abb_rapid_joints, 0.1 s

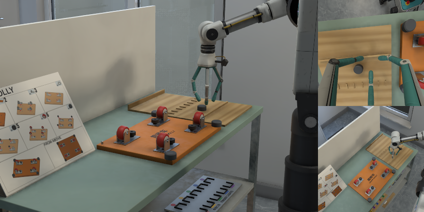R joints 47 90 -68 106 84 -69 -23, 397 -586 74, 0 0 -100, 76 65 0, 54, tips 0 -33 199, 29 17 200, -28 16 199. Torso joints 470. Base. Camera 74 1470 636, 24 -93 -27, -97 -25 0
MoveAbsJ [46.6,90.1,-68.1,106.5,83.5,-69.3,-22.6], vmax, fine, tool0;
g_MoveTo 53.6;
Set_thumb [0.0,-33.5,199.1];
Set_index [28.9,16.5,199.5];
Set_middle [-28.5,16.2,199.1];
Set_torso [469.7];
Set_base [0.0,0.0,0.0];

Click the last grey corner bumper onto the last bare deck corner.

MoveAbsJ [47.5,85.3,-66.4,92.6,85.2,-71.3,-32.3], vmax, fine, tool0;
Set_thumb [0.0,-33.6,199.1];
Set_index [29.1,16.5,199.6];
Set_middle [-28.0,16.3,199.1];
Set_base [0.1,0.1,0.0];
